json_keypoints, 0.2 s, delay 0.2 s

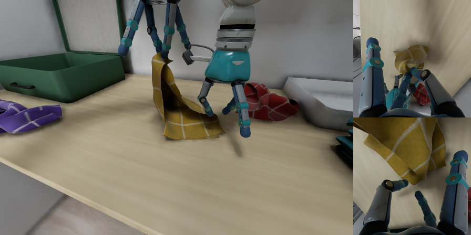R 423 -86 865, 0 0 -100, 25 -97 0, 24, tips 0 -20 124, 94 0 111, 0 17 124, -91 0 113. L 469 46 985, 0 0 -100, 70 71 0, 0, tips 0 3 124, 85 0 118, 0 -7 127, -83 0 119. Base. Head 2 34. Camera 166 3 1015, 83 3 -56, 4 -100 0
{"right": {"points": [423.3, -85.7, 984.6, 417.7, -64.7, 864.6, 428.7, -107.2, 864.6], "thumb": [0.0, -20.0, 123.7], "index": [93.7, 0.0, 110.9], "middle": [0.0, 17.3, 124.1], "ring": [-90.9, 0.0, 112.5]}, "left": {"points": [468.5, 45.8, 1105.3, 475.8, 53.1, 985.3, 461.7, 38.9, 985.2], "thumb": [0.0, 3.5, 124.3], "index": [84.6, 0.0, 117.8], "middle": [0.0, -6.7, 127.1], "ring": [-83.0, 0.0, 118.8]}, "base": [0.0, 0.0, 0.000], "head": [0.036, 0.592]}

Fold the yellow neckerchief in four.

{"right": {"points": [421.5, -83.1, 979.0, 412.8, -50.0, 858.9, 431.1, -116.8, 859.1], "thumb": [0.0, -30.9, 123.0], "index": [96.0, 0.0, 109.1], "middle": [0.0, 31.2, 123.7], "ring": [-95.8, 0.0, 109.1]}, "left": {"thumb": [0.0, -27.1, 99.3], "index": [84.6, 0.0, 117.9], "middle": [0.0, 38.6, 84.0], "ring": [-84.5, 0.0, 117.2]}}
